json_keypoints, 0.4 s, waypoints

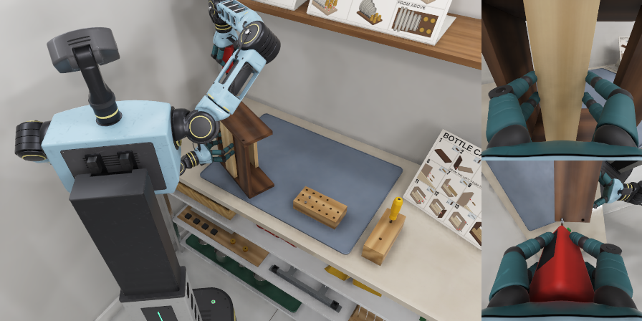R 506 -317 479, 3 -1 -100, -50 87 -2, 20, tips 19 -18 129, 19 18 129, -19 16 129, -19 -16 130. L 386 -276 190, 46 -89 0, -89 -46 0, 62, tips 19 38 131, 19 -40 131, -19 -40 131, -19 39 131. Base. Camera -820 -357 1291, 71 2 -71, -5 -100 -8
{"right": {"points": [502.2, -315.8, 598.7, 515.8, -333.9, 479.2, 495.9, -299.1, 478.3], "thumb": [18.8, -18.1, 129.5], "index": [18.6, 18.1, 129.2], "middle": [-18.6, 16.2, 129.4], "ring": [-18.6, -16.1, 129.8]}, "left": {"points": [330.0, -169.5, 189.9, 349.1, -294.9, 189.6, 422.2, -256.7, 189.8], "thumb": [18.9, 38.5, 130.5], "index": [18.6, -40.2, 131.2], "middle": [-18.6, -40.2, 131.4], "ring": [-18.6, 38.6, 131.1]}, "base": [0.0, 0.0, 0.000]}

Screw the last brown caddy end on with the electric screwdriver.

{"right": {"points": [504.4, -317.0, 586.8, 513.2, -328.4, 467.0, 501.2, -307.0, 466.6], "thumb": [18.8, 13.9, 110.5], "index": [18.6, -26.9, 95.3], "middle": [-18.6, -26.8, 95.4], "ring": [-18.6, 27.9, 94.8]}, "left": {"points": [330.9, -168.2, 189.8, 355.5, -290.5, 189.7, 415.9, -259.4, 189.8], "thumb": [18.7, -0.4, 117.2], "index": [18.6, 17.4, 103.3], "middle": [-18.6, 17.3, 104.6], "ring": [-18.6, -17.3, 103.4]}, "base": [-0.1, 0.0, 0.000]}
